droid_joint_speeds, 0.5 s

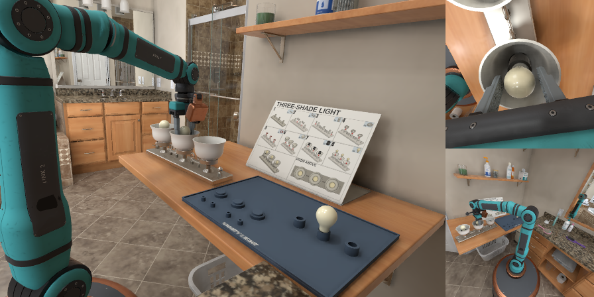R joints -47 -4 107 0 77 112, 432 400 933, 0 0 -100, 90 43 0, 55. Base. Camera 299 -630 1156, 26 93 -26, 96 -26 5

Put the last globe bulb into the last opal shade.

[0.01, -0.02, -0.12, 0.02, 0.13, -0.03, 0.50, 0.000, 0.000, 0.000]
